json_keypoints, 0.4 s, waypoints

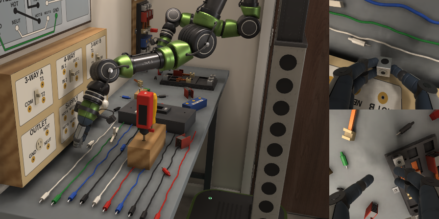R 418 -113 938, -2 -4 -100, -30 -95 5, 37, tips 0 -28 145, 12 26 147, -12 26 147. L 501 634 904, 37 -8 -93, -15 98 -15, 20, tips 0 19 145, 12 -18 146, -12 -18 147. Base. Camera -35 1703 1492, 22 -90 -38, -97 -25 4
{"right": {"points": [419.9, -107.7, 1058.1, 426.6, -85.8, 936.9, 409.4, -140.3, 939.6], "thumb": [0.0, -28.2, 145.0], "index": [11.5, 25.9, 146.5], "middle": [-11.5, 26.4, 146.6]}, "left": {"points": [457.0, 644.6, 1014.7, 498.4, 653.9, 900.7, 504.5, 615.0, 906.7], "thumb": [0.0, 19.0, 144.7], "index": [11.5, -18.0, 146.3], "middle": [-11.5, -17.8, 146.6]}, "base": [0.0, 0.0, 0.000]}

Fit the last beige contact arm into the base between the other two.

{"right": {"points": [521.4, -69.2, 1028.8, 538.5, -52.0, 907.9, 499.3, -93.9, 910.0], "thumb": [0.0, -28.4, 145.1], "index": [11.5, 26.3, 146.6], "middle": [-11.5, 26.3, 146.7]}, "left": {"points": [456.3, 644.7, 1014.8, 498.9, 646.9, 901.9, 502.8, 622.1, 905.8], "thumb": [0.0, 11.5, 142.6], "index": [11.5, -11.0, 144.2], "middle": [-11.5, -11.1, 144.7]}, "base": [-0.1, -0.1, 0.000]}
